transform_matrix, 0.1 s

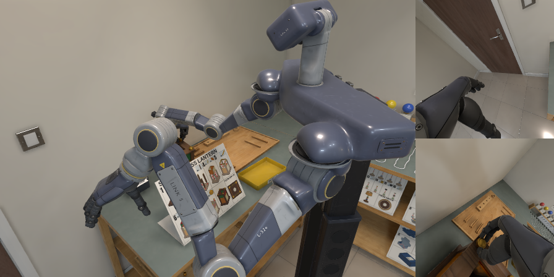R 451 -650 210, 0 0 -100, -61 -79 0, 18, tips 14 30 124, 23 64 125, 6 62 125, -10 43 56, -22 42 51. L 535 211 504, 0 0 -100, -100 0 0, 96, tips 15 12 123, 21 -106 124, 4 -106 125, -13 -107 122, -28 -104 102. Base. Camera 338 689 963, -3 -87 -49, -100 6 -4
right matrix: 0.789 -0.614 -0.001 0.451 -0.614 -0.789 -0.003 -0.650 0.001 0.003 -1.000 0.210; gripper: 0.018; thumb: 0.014 0.030 0.124; index: 0.023 0.064 0.125; middle: 0.006 0.062 0.125; ring: -0.010 0.043 0.056; little: -0.022 0.042 0.051
left matrix: 0.000 -1.000 -0.002 0.535 -1.000 0.000 0.000 0.211 0.000 0.002 -1.000 0.504; gripper: 0.096; thumb: 0.015 0.012 0.123; index: 0.021 -0.106 0.124; middle: 0.004 -0.106 0.125; ring: -0.013 -0.107 0.122; little: -0.028 -0.104 0.102
base: 0.000 0.000 0.000

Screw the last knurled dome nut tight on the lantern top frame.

right matrix: 0.800 -0.600 -0.002 0.451 -0.600 -0.800 -0.003 -0.652 0.000 0.003 -1.000 0.210; gripper: 0.003; thumb: 0.017 0.037 0.122; index: 0.023 0.061 0.124; middle: 0.006 0.060 0.124; ring: -0.011 0.043 0.056; little: -0.021 0.042 0.051
left matrix: 0.000 -1.000 -0.002 0.535 -1.000 0.000 0.001 0.210 -0.001 0.002 -1.000 0.504
